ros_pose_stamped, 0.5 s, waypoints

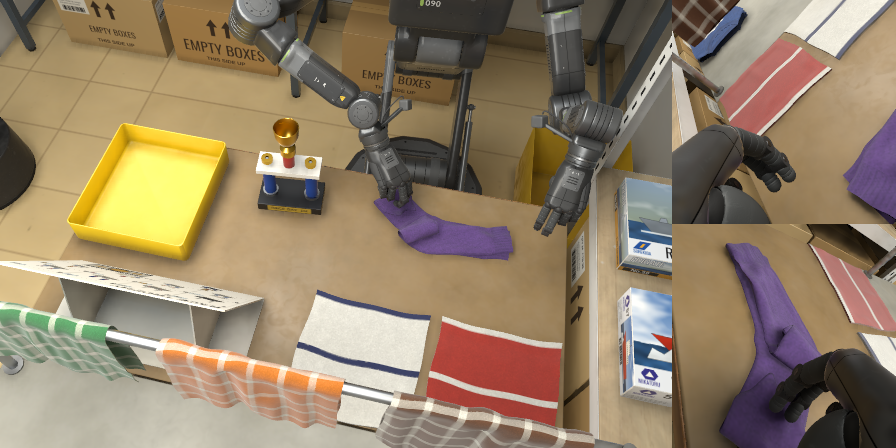R 463 -79 31, 2 2 -100, 74 68 3, 32, tips 15 23 123, 25 70 126, 6 70 126, -10 40 66, -22 39 59. L 547 241 127, 0 0 -100, -96 28 0, 44, tips 15 -17 125, 24 -76 125, 6 -76 125, -10 -40 66, -21 -39 59. Base. Camera 1293 -112 1173, -53 -7 -84, -14 99 1
right_pose: {position: {x: 0.4629, y: -0.0790, z: 0.0306}, orientation: {x: 0.402, y: 0.915, z: 0.015, w: 0.007}}
right_gripper: {position: 0.0319}
right_thumb: {thumb_x: 0.0147, thumb_y: 0.0232, thumb_z: 0.1234}
right_index: {index_x: 0.0247, index_y: 0.0696, index_z: 0.1258}
right_middle: {middle_x: 0.0057, middle_y: 0.0704, middle_z: 0.1263}
right_ring: {ring_x: -0.0098, ring_y: 0.0401, ring_z: 0.0657}
right_little: {little_x: -0.0215, little_y: 0.0388, little_z: 0.0591}
left_pose: {position: {x: 0.5467, y: 0.2409, z: 0.1272}, orientation: {x: -0.598, y: 0.801, z: 0.001, w: 0.001}}
left_gripper: {position: 0.0442}
left_thumb: {thumb_x: 0.0149, thumb_y: -0.0172, thumb_z: 0.1245}
left_index: {index_x: 0.0239, index_y: -0.0763, index_z: 0.1254}
left_middle: {middle_x: 0.0060, middle_y: -0.0765, middle_z: 0.1250}
left_ring: {ring_x: -0.0099, ring_y: -0.0399, ring_z: 0.0660}
left_little: {little_x: -0.0211, little_y: -0.0394, little_z: 0.0591}
base: {forward: 0.0000, left: 0.0000, turn_left: 0.000}

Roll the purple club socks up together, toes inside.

right_pose: {position: {x: 0.4632, y: -0.0790, z: 0.0172}, orientation: {x: 0.403, y: 0.915, z: 0.026, w: 0.013}}
right_gripper: {position: 0.0297}
right_thumb: {thumb_x: 0.0146, thumb_y: 0.0244, thumb_z: 0.1244}
right_index: {index_x: 0.0235, index_y: 0.0686, index_z: 0.1258}
right_middle: {middle_x: 0.0067, middle_y: 0.0692, middle_z: 0.1253}
right_ring: {ring_x: -0.0098, ring_y: 0.0402, ring_z: 0.0656}
right_little: {little_x: -0.0213, little_y: 0.0388, little_z: 0.0591}
left_pose: {position: {x: 0.5467, y: 0.2410, z: 0.1272}, orientation: {x: -0.599, y: 0.801, z: 0.001, w: 0.001}}
left_gripper: {position: 0.0446}
left_thumb: {thumb_x: 0.0144, thumb_y: -0.0170, thumb_z: 0.1242}
left_index: {index_x: 0.0238, index_y: -0.0762, index_z: 0.1254}
left_ring: {ring_x: -0.0099, ring_y: -0.0398, ring_z: 0.0660}
left_little: {little_x: -0.0215, little_y: -0.0396, little_z: 0.0586}
